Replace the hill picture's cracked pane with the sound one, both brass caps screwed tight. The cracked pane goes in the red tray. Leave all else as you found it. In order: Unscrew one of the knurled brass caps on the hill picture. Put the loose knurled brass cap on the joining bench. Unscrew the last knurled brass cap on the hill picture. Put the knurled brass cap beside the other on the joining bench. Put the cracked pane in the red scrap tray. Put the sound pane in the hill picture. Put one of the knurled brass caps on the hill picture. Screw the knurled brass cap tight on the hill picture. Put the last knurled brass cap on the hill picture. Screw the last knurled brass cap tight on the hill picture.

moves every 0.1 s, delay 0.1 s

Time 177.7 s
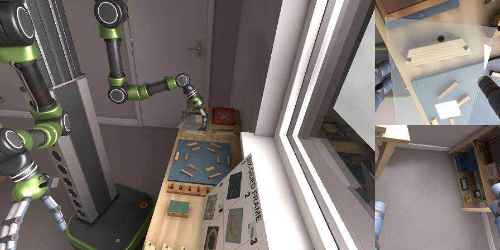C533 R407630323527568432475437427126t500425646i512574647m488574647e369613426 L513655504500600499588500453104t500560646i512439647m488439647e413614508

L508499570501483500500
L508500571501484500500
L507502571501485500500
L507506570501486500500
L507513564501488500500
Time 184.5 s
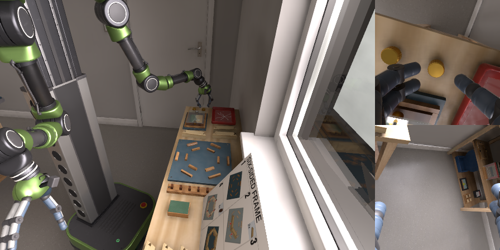C533 R407630323527568432475437427126t500425646i512574647m488574647e369613426 L534673582501600500600499504042t500530645i512471646m488471646e447608530

L499517500
L499513500
L498508500
hold
hold
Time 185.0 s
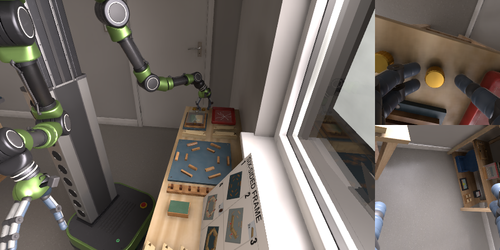C533 R407630323527568432475437427126t500425646i512574647m488574647e369613426 L534678582500600500600500504042t500530645i512471646m488471646e448608530

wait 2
Lt500492500i500508500m500508500
Lt500488500i500511500m500512500
Lt500488500i500511500m500512500
Lt500496498i500503499m500503499
Lt500483493i500513496m500513495
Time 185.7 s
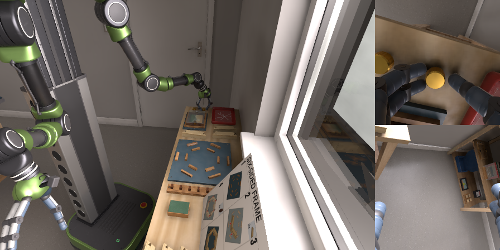C533 R407630323527568432475437427126t500425646i512574647m488574647e369613426 L533678582501600500600499504021t500519645i512481646m488481647e448608530

Lt500478490i500517494m500517493
L499497499t500484494i500513496m500514496
L499495500t500482492i500516494m500517494
L499491500t500482492i500517494m500518493
L499486500i500516494
